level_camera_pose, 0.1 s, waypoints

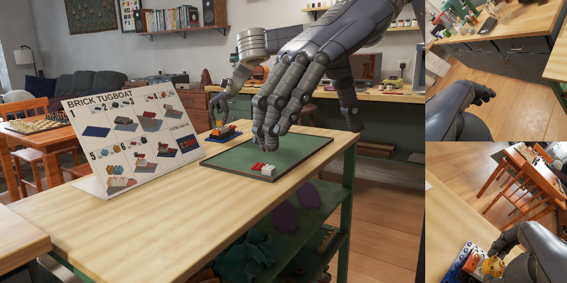R 11 318 1349, 0 100 -1, -83 0 56, 24, tips 15 26 124, 24 64 125, 6 67 126, -10 43 56, -22 42 51. L 105 100 363, 0 100 0, 97 0 26, 96, tips 15 12 123, 21 -106 124, 4 -106 125, -13 -107 122, -28 -104 102. Base. Camera 396, -2 29 96, 100 6 0
R503580587500600499417500556024t500500500i500500500m500500500r500500500l500500500 L526525341500600500597500526096t500500500i500500500m500500500r500500500l500500500 B500500500

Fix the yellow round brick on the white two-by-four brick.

R502580587500600500417500556010t501514496i499494499m500493498r501499501 L526525340500600500597500526096
